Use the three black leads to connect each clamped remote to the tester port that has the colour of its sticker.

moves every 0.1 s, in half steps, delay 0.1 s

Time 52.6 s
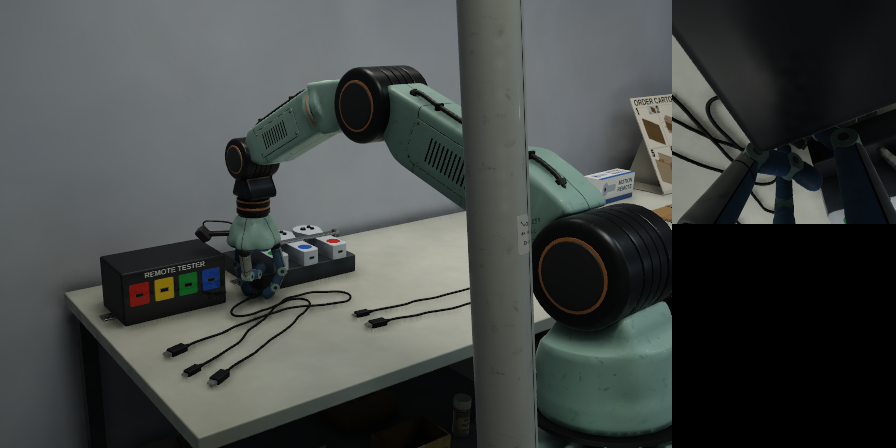C516 R464626565500600500534500594031t500528603i519511647m482511646e517531504

R506474514498500499500
R504474513i499500500
R504476513
R504480511
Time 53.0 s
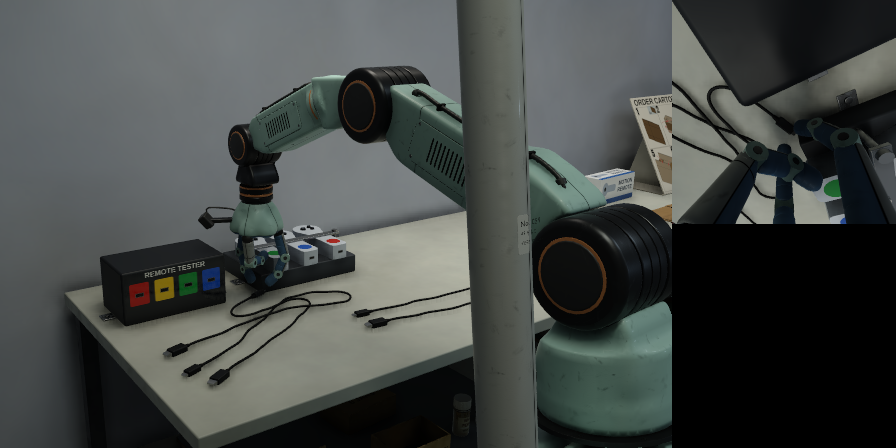C516 R465620568500600499534501594031t500528603i518511647m482511646e518531505

hold
hold
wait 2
R499502497
R498504495
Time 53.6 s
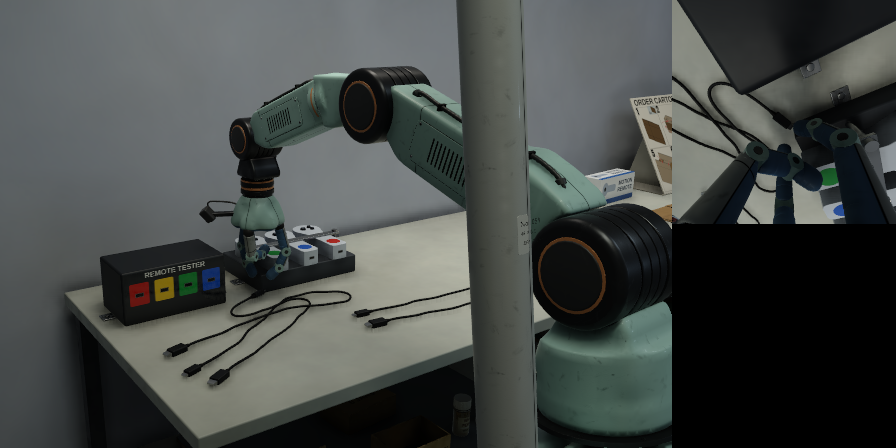C516 R465618569500600499534501594031t500528603i518511647m482511646e519532505

R496506494500502500500
R496506494
R497508492
R497506492
